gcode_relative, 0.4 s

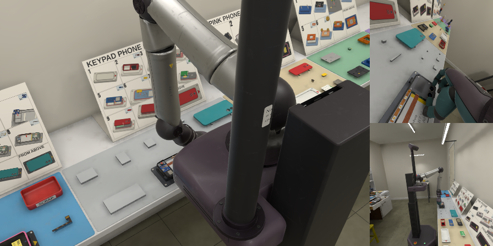R 362 -63 26, -2 -3 -100, 2 -100 3, 19, tips 17 23 106, 17 69 108, 6 44 66, -10 43 58, -22 41 53. Base. Camera -321 424 904, 64 -40 -66, -55 -84 -2

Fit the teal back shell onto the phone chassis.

G91 G1 X-2.9 Y-8.4 Z17.5 A0.0 B0.0 C5.7 S18.8
M100 (middle) 0.0 -1.0 8.1
M100 (ring) 0.1 -2.1 5.3
M100 (little) 0.8 -0.9 5.2
